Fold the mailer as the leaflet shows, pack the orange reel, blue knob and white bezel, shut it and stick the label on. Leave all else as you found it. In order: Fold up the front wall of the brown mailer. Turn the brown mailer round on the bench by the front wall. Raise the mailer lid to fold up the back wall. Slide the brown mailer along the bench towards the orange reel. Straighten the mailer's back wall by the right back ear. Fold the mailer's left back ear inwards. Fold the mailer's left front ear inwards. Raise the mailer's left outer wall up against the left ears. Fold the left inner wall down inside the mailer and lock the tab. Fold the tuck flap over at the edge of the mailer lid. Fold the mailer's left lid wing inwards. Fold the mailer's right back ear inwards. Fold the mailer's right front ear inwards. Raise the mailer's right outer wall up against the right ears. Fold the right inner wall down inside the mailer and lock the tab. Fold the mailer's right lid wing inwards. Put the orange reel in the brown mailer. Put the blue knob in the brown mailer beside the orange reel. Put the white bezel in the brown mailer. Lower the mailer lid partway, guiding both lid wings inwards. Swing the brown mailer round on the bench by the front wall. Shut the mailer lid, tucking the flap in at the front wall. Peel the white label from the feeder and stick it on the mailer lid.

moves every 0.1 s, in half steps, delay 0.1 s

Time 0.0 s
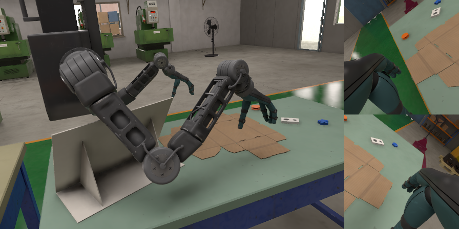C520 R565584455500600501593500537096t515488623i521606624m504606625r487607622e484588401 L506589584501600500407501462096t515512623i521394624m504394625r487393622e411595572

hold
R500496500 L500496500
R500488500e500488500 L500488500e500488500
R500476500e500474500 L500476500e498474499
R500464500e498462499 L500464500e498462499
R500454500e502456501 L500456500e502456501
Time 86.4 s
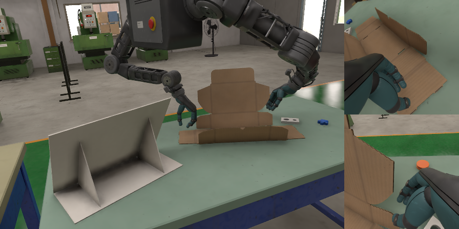C520 R613605548448582476486519597027t515525624i521566625m504569625r488570622e602524467 L507611526476597497405477522020t515471624i521436625m504436625r488435622e421544587

L504548493
Rt499496501 L502532501502500501500
L499518502
L500512500
L497510501
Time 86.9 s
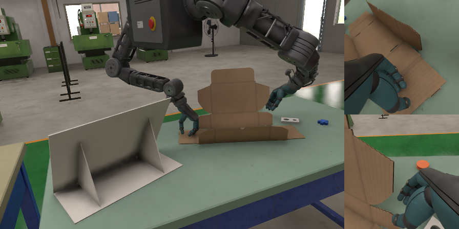C520 R613604548448582476486519597030t515525624i521569625m504570626r488570622e602524467 L508620524476597502405476521019t515471624i521437625m504437625r488435622e424547579

Li501498501m500497501
Li501497502
Li501496502m499496502
R498500499t500505500i500495500m500494500r500495500 Li500495502m499495502
R488514493496500502500 Li500494502
R479532485492500502500t500505500i500495500m500494500r500495500 Li501493502
R472542480489500503500t500501500i500499500m500499500r500495500 Lm500495502
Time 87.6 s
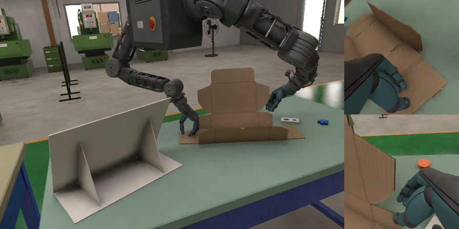C520 R612606547448581475486520597021t515529624i521565625m504564626r488566622e602524467 L508620524476597501405477521018t515471624i521439625m504437625r488435622e424547579

R473540479490500501500t500506498i500496499m500497499 L494510501i501492502m500495502
R482526484494500501500t500503500i500497500 Lm500495502
R493510493497500501500t500505499i500497499 Li501491502
Rt501510497i500494498m500496499 Lm500494502
Rt500501500i500499500m499500500 Li501490502
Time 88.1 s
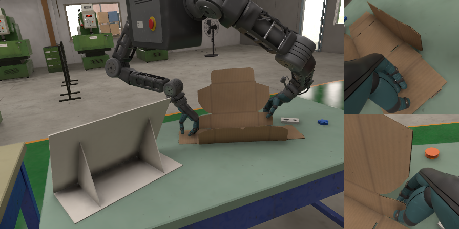C520 R607613543447579470485526595011t515534624i521561625m504561625r488562622e600527466 L508620524476597501405477521018t515471624i521438625m504437625r488435622e424547579

Rt500503499i500498500m500499500
Rt499494502i500503502m500502501 Li501490502m500494503
R503498499i500502501 Li501489502
R504498498 Lm500494503
Li500489502
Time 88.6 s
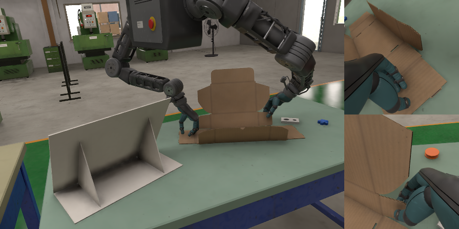C520 R607613543447579470485526595011t515534624i521560626m504561625r488562622e600527467 L508620524476597502405477521019t515471624i521438625m504436625r488435622e424547579

Li500488502
Lm500493503
hold
Rt500505500i500494500m500495500r500495500
Li501488503
Rt500505500i500494500m500495500r500495500
Rt500504500i500494500m500495500r500495500
Rt500504500i500495500m500495500r500495500 Li501487502
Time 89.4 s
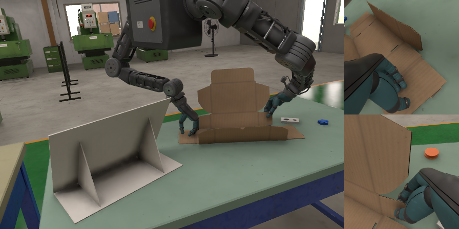C520 R608613543447579470485526595004t515537624i521556626m504556626r488557622e600527467 L508620524476597502405477521020t515471625i521437625m504436625r488435622e424547579

Rt500501500i500497499m500498500r500494500
Rt502512495i500492496m500498498r500494500
Rt503525488i499486493m500495496
Rt505536481i498482490m500492495r501495498
Rt504534482r501494497 Li501487502
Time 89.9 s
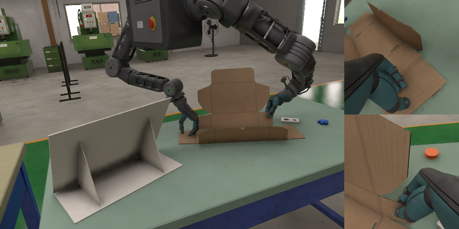C520 R608613543447579470485526595000t515538625i521551626m504552625r488550622e600527467 L508620524476597502405477521020t515471625i521437625m504436625r488435622e424547579

Rt504533483i497479490m501492496 Li501486502
hold
hold
hold
R499498494507496500500
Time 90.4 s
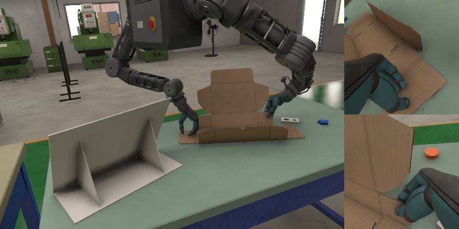C520 R608613543447579470485526595000t516540624i522552626m504551624r487549622e600527467 L508620524476597502405476521020t515471625i521436625m504436625r488435622e423547579

R498494485522486499500 Li501486502
R495492481532476498500
R494492487534468498500
R490496496530464497500
R487500506525462494500 Li501486502
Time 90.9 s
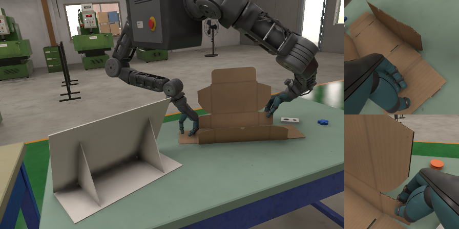C520 R607611541452585479471507595000t516540624i522552626m505551624r488548622e599528462 L508620524476597502405476521020t515471625i521436625m504436625r488435622e423547579

R487500510520460491500 Lm499493503
R487500510515458488500e503494533
R484500511512456488500e504492535
R484502511512456488500e503494537 Li501486502
R484502511510456487500t503533483m500493497r501493496 Lm500493503
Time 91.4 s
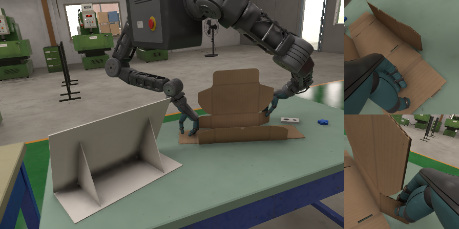C520 R605611544466592479438495579000t516539624i522552626m504551624r487550622e599528469 L508620524476597502405476521020t515471625i521436625m504436625r488435622e423547579

R482502510510454487500
R483502508510454487500
R483504508509456489500
R477506507509456489500
R467506508508454491500
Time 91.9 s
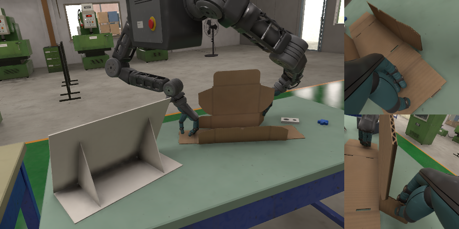C520 R602611546484596478412496547000t516539624i522551626m504551625r487549622e598527477 L508620524476597502405476521021t515471625i521435625m504436625r488435622e423547579

R472506507503468495500
R496508502497500498500t503533483i497481490m501493495r503491496 Li501486503
R521508496490526501500
R526508492486538503500
R524508491486538503500 Lm500493502
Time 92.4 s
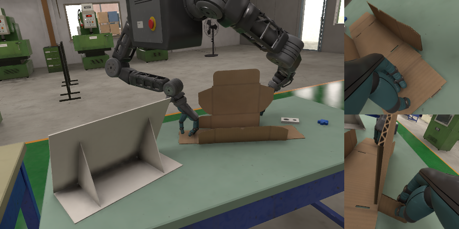C520 R600611548489596476406498535000t515539624i521551625m504551624r488550623e597527481 L508619524476597502405477521020t515471625i521436626m504436626r488435622e423547579

R522506490488538504500e505498489
R520506491491532504500t503534482r501494496
hold
R504504498498506499500
Rt502533483m500494497r500496498
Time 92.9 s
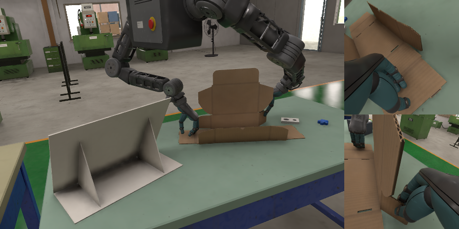C520 R604612546478593471419499559000t516540624i521552626m505551624r488547621e598527480 L508619524476597501405477521021t515471625i521436626m504435626r488435622e423547579

hold
Rt501519492i499488495m500496498r500498499 Li501487502
Rt500502500i500499500m500499500r501500500 Li501487501m500495501
Rt500498500i500502500m500502500r501502500
Rt500496500i500504500m500504500r500504500
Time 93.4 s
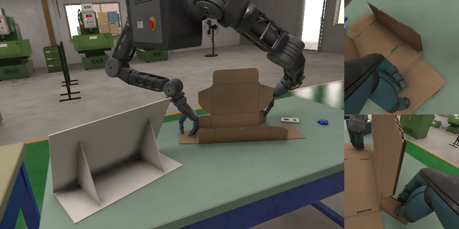C520 R604612546478593471419499559000t516539624i522553626m504551625r488548622e598527480 L508619524476597501405477521021t515471625i521435626m504435626r488435622e423547579

Rt500492500i500511500m500510500r500516501
Rt500481499i500519499m500518500r500519501 Lm500495502
Rt499485500m500516501r500514500
Rt499492500i500509500r500509499
Rr499506499
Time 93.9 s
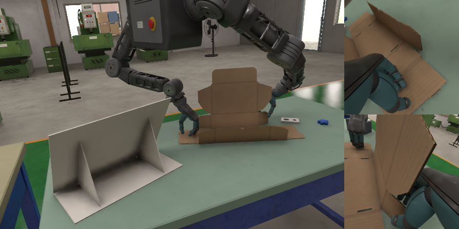C520 R604612546478593471419499559035t515521624i521572625m504570625r488567622e598527480 L508620524476597501405477521021t515471625i521435625m504435625r488435622e423547579

Rt500501500m500502500 Li501488503m500496503
R503500499494510501500m500501500
R507500500485530505500
R512494500482538506500 Lm500496502
R517480499489524503500i500499500
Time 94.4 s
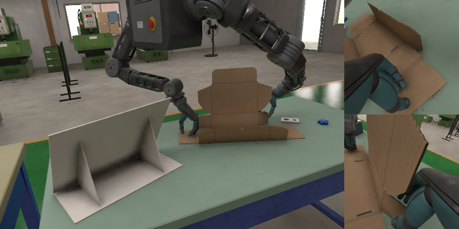C520 R604612546474591469425501567037t515521624i521573626m504572625r487573621e598527480 L508619524476597501405477521021t515471625i521436626m504435626r488435622e423547579

R524464499
R531452500
R527456498
R515476498
Li501487502
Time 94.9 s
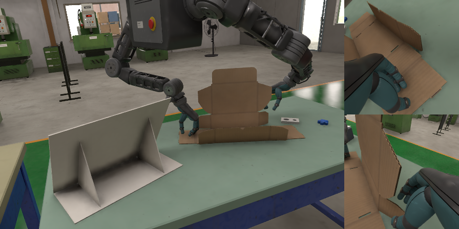C520 R611603546470590468433504574036t515521624i521572626m504572625r487573621e601524477 L508619524476597501405477521020t515471625i521436626m504436626r488435622e423547579

R500500500
Lm500496501
Li501487501
Re493512500
Re487522502
Re482526503
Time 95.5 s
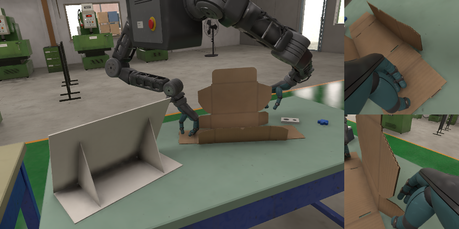C520 R611602546470590468433504574036t515521624i521572626m504572625r487573621e600524477 L508620524476597501405477521021t515471625i521435625m504435625r488435622e423547579

Re481526505 Lm500497502
Re481526505
Re480526506 Li501488503
Re479526508
Re479524511
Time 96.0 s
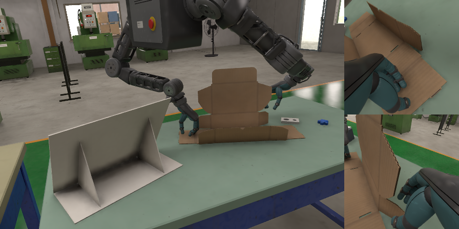C520 R611602546469589468433504574036t515521624i521572626m504572625r487573621e595531478 L508620524476597502405477521021t515471625i521435625m504435625r488435622e424547579

hold
R501500498
Li501488502
hold
hold
R513486490493516489500t500491500i500509500m500509500r500509500 L496502500
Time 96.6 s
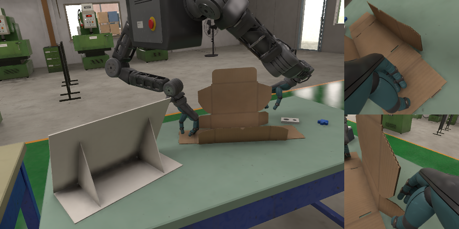C520 R611602546469589468433504574036t515521624i521572626m504572625r487573621e592534479 L508620524476597501405477521021t515471625i521436625m504435625r488435622e424547579

R525474478484534476500t500479500i500521500m500521500r501517501 L494488501
R528468466484542469500t500469499i499527500m500531500r500530501 L498476499
R520468468487542468500t500467494i500533492m500534494r500531495 L500466504501500498500i500501500m500502499
R514470466489542468500t499476492i500521492m500522493r500524493 L496464526505496480500i499509499m500503499
R508474465492542467500t498485492i500515492m500514493 L494468548512494461500i499510498m500503499
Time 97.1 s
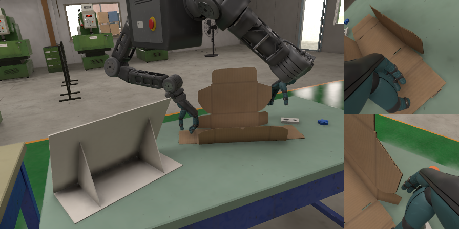C520 R617595539480592465462526589096t515486622i521607623m504609623r487607620e593535462 L508614525478598502405478521026t515471624i522426627m504434626r488435622e422546580

R500476465495542466500t500492495i500509495m500507496r500510495 L492476563514494450500i499507498
R495478462497540467500r500506497e480502422 L499484567511498448500
R491484461498538468500 L506494570508502449500
R484492462502538471500 L513500574504504451500e471454529
R476500462505536473500 L519510568501508456500e487470525
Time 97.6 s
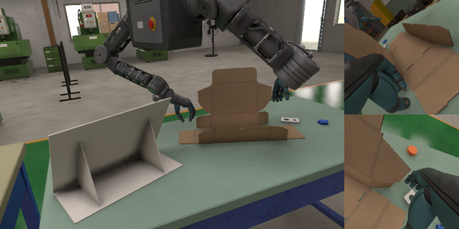C520 R617590529495594467506534594096t515475615i521619616m504619617r487620614e589535440 L509609542522597511404520518021t515471625i521435625m504436626r488435622e409532590

R465508465506534475500 L528520564501510461500e514494542
R457512467509532477500 L535526557500512462500e546512570
R435520472517532480500 L541532537499516460500e572530577
R414526475526530485500 L537534513499520460500
R406540482531528491500 L521524496498516473500
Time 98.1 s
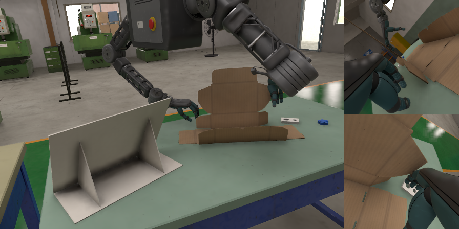C520 R605593521506597477541519589096t515475615i521619616m504619617r487620614e579535423 L519615556557582507420553529021t515471625i521435625m504436626r488435622e416531604

R417552489531526496500
R447568498523520498500 L501500498
R479578499513514498500
R500582500
R503578499500504500500
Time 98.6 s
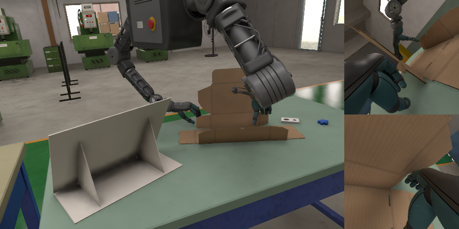C520 R590609519507600495557500582096t515475615i521619616m504619617r487620614e561539413 L521616555563577503426559532021t515471625i521435625m504436626r488435622e422534608

R500568500
R498558499
R499544497
R499532494497500501500
R495530490496500502500
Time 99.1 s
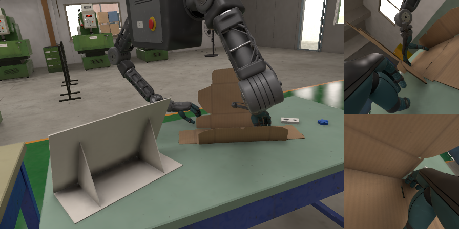C520 R590623520507600495558500581096t515475615i521619616m504619617r487620614e556544418 L521616555563578503426559532021t515471625i521435625m504436626r488435622e422534608

R492536486492500505500
R491536485t501501501i500499501m500503500
Rt501505503i500497502m500502501
R492536486t501509504i500494503m500500501
R492536486
hold
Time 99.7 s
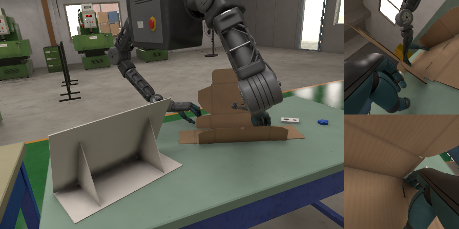C520 R590624519507600496558499581096t514475615i521620615m503620614r487620614e555545417 L522617555563577503426559532021t515471625i521435625m504436626r488435622e422534608

Rt501509504i500493503
Rt501510505m501499502 L494498501
Rt501511505i500492504
Rt501512505i500491504
Rt501513505m501498502
R492536486492500505500
hold
Rt502513506 L494498482499502497500
L489498453499504494500
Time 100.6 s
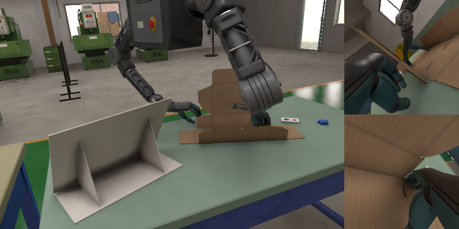C520 R590624519507600495558500581096t514476615i520621615m503620614r487620614e555545418 L521616555563577503426559532021t515471625i521435625m504436626r488435622e422534608

L491500431502502492500
Ri500490505 L497502421509496494500
Rt502514506 L509500421514492497500
L522498426517490503500e483528405
L537496436516486512500e481524385
